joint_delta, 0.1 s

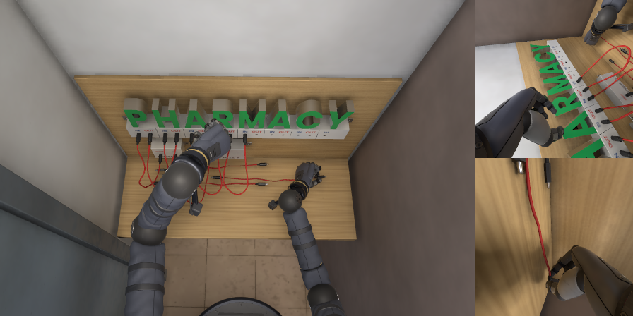R joints 27 4 -20 85 -36 -72 -8, 649 -259 28, 16 -76 -63, 98 18 2, 2, tips 14 33 124, 17 56 126, 7 45 63, -10 43 56, -22 41 51. L joints 76 7 -22 102 30 -108 -50, 606 103 448, 74 34 -58, -35 93 9, 16, tips 15 -25 125, 15 -69 125, 6 -43 74, -10 -40 66, -22 -39 60. Torso joints 702. Base. Camera 190 21 1287, 39 1 -92, 2 -100 0

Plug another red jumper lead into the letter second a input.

R497546488534582505480498t502510498i501491497m500499500r500500500l500500500 L501499499499500500500499t500500500i500500500m500500500r500501499l500500499 B500500500
